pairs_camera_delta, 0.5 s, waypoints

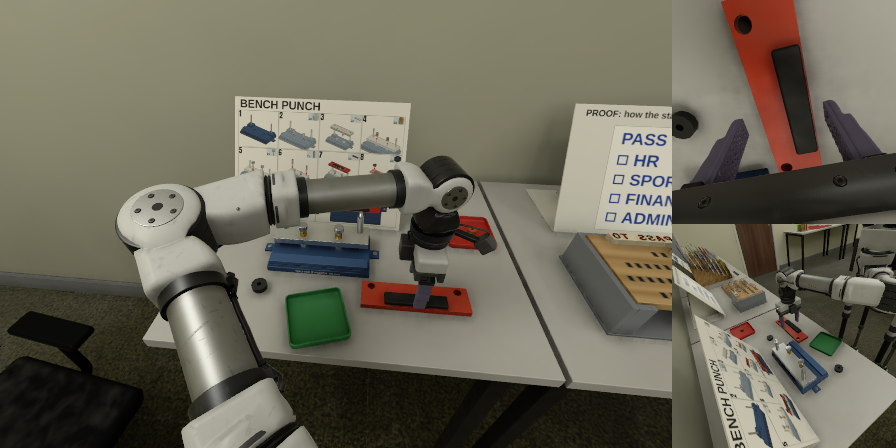R 154 114 592, 0 76 65, -10 64 -76, 74. Base. Head 5 40. Camera 516, 0 -77 -64

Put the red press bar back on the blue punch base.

position x=+0 y=+25 z=+21 | base forward=+0 left=+0 turn_left=+0.0 | head pan=-0.1 tilt=+0.0
